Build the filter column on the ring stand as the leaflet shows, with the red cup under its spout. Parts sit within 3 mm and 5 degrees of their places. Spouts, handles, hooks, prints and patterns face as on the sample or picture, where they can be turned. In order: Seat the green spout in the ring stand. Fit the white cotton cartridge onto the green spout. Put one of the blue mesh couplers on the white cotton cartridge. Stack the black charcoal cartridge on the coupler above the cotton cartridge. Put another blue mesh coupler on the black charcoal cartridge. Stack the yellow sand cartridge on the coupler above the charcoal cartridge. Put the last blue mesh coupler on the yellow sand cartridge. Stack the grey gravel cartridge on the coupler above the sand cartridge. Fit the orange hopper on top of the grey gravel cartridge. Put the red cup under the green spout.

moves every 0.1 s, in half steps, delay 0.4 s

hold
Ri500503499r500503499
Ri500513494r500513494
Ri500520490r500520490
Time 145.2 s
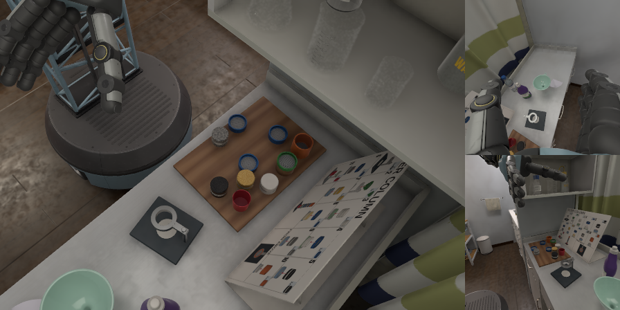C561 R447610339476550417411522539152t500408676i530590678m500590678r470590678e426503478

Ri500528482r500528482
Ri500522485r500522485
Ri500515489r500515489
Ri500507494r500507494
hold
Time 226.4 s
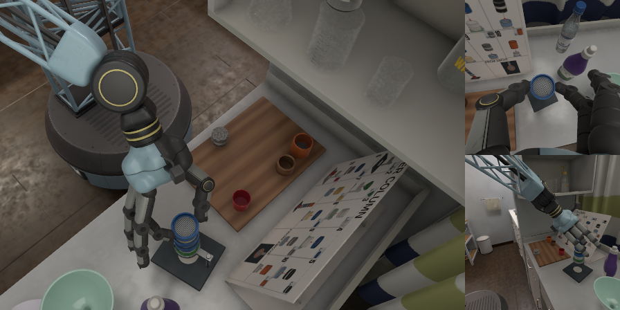C561 R488674312532579447416498446043t500466675i530594677m500533678r470594676e372565389

R500498500t500498500m500502500
Rt500493500i500509496m500506500r500509496
Rt500490500i500517491m500508500r500517491
Rt500493500i500523486m500506500r500517491
Ri500519487m500503500r500516489
Rt500499500i500512491r500514489
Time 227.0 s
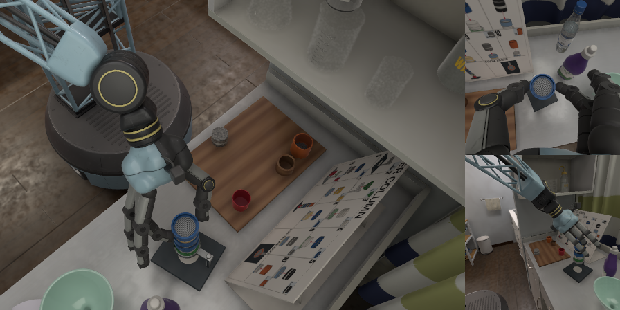C561 R488674312532579448416498445049t500463676i530595677m500536678r470595676e373565389

R495498507i500508493r500512491
R490494518
R483488536i500504497r500504497
R478488552e472480524
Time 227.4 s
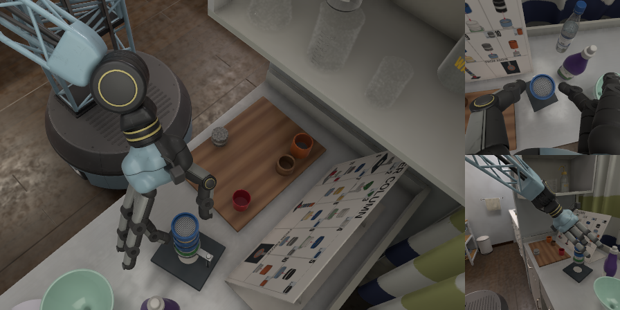C561 R488674312532579448416498445063t500456676i530618663m500542678r470614665e373565390

R482496570498502499500e469488521
R488508583497504497500e474498514
R505522589497506497500e486514497
R517534591496508499500e501534479
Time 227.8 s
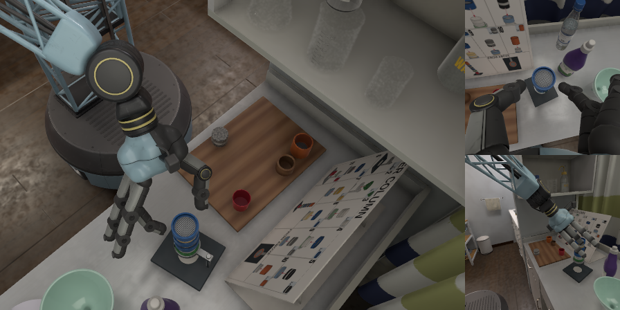C561 R485673318532579448416498446063t500456676i530624657m500542678r470624657e371562392

R528544588494510498500
R531546587495510496500
R533546588495510496500e542554451
R533548588494510498500e555560447
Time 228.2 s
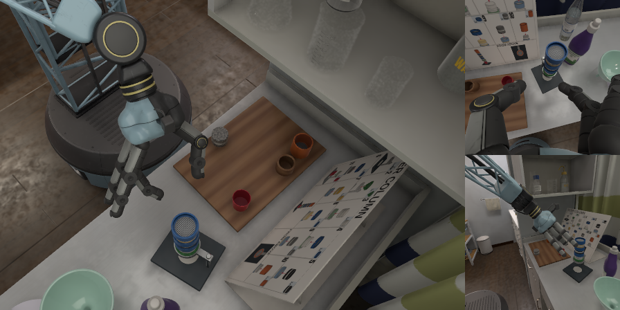C561 R484675336532577444414498449063t500456676i530625657m500542678r470625657e365562395

R533548588494510498500e569562448
R530548589494510498500e579562449
R532548590494510498500e590568449
R533548588494510498500e603572454
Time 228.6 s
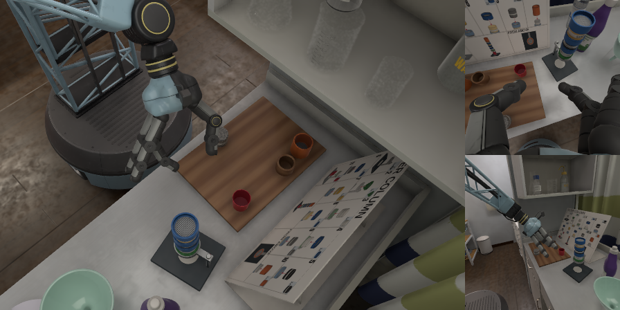C561 R491685355529573439410498456063t500456676i530625657m500542678r470625657e371573386

R530546583496510499500e609572462
R526542577496508499500e605568471
R522534563496506499500e589558481
R517526548496506499500e570548487
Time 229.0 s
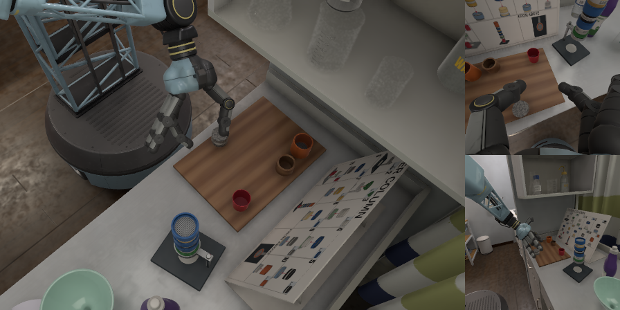C561 R497695375526570434407499462063t500456676i530625657m500542678r470625657e388587375

R511516529
R505508515
R502504505
hold
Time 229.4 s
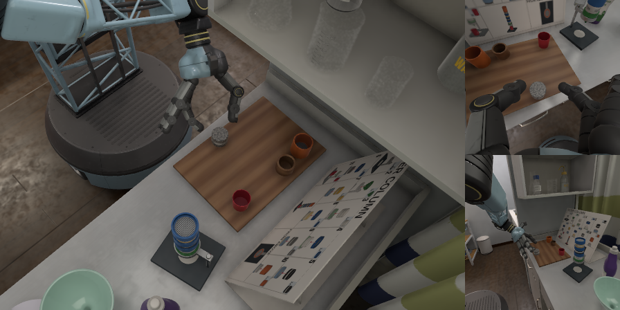C561 R503704390523568430405499467063t500456676i530625657m500542678r470625657e410602368

hold
hold
R502504494t500503500m500496500
R505510487t500505500m500495500
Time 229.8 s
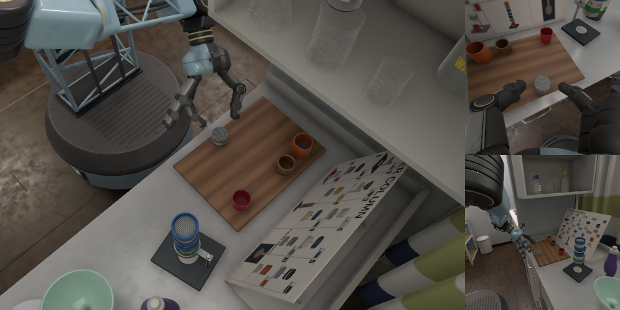C561 R504705393523567429405499468063t500456676i530625657m500542678r470625657e416606368

R505524480500502500500m500495500
R505534480t500505500m500495500
R505540487t500505500m500495500
R502536494t500505500m500495500
R499526497t500505500m500495500
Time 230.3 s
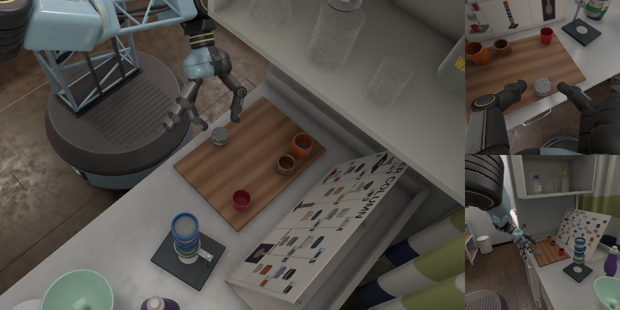C561 R504707391523567429405499469057t500458676i530625657m500539678r470625657e416607367

R501514498t500505500m500495500e500518500
R499508502t500505500m500495500
Rt500505500m500495500
Rt500502500m500495499
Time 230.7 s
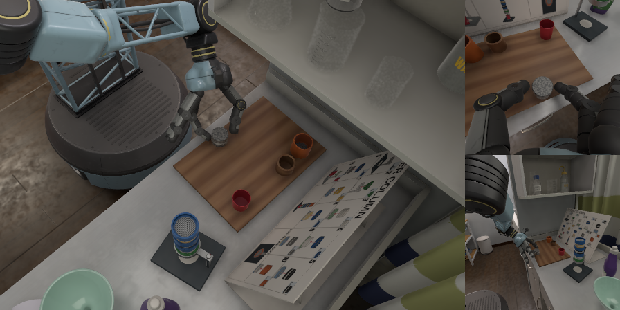C561 R505715388522567429405499469047t500463676i530625657m500533678r470625657e417612367

R500498500t500508498i500496503m500486496r500497502
R500490500t500514496i500493506m500477492r500493506
R499478497t500516495i500493506m500475491r500493506
R498460493t500518494i500492506m500475491r500492506
